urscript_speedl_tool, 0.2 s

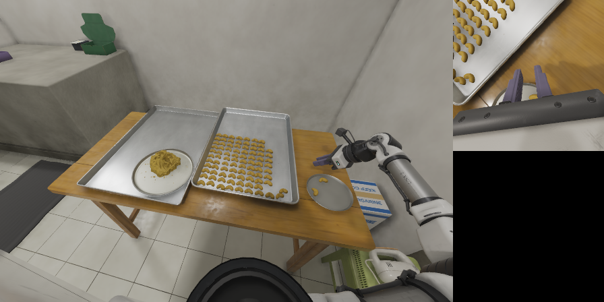R 385 529 479, -41 80 44, 73 0 69, 22. Base. Camera 615, 0 70 72, 100 0 0

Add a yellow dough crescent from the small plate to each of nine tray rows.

speedl(in_tool([-0.191, 0.019, -0.123, 0.13, 0.00, -0.20]), a=5)
rq_move(204)
set_base([0.000, 0.000, 0.00])
